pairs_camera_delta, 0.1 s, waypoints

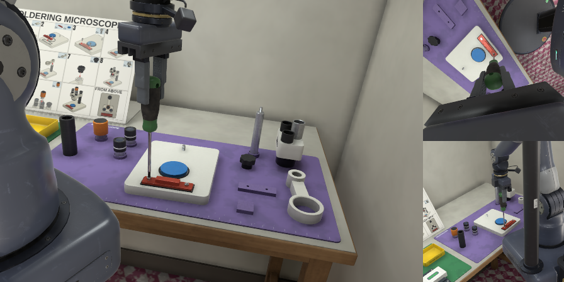R -107 -83 596, -9 90 43, -50 33 -80, 31. Base. Camera 1177, 9 -90 -43

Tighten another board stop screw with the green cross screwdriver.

position x=+1 y=+2 z=+0 rotation rx=-3.9 ry=+38.1 rz=+18.2 grip=-10 | base forward=+0 left=+0 turn_left=+0.0
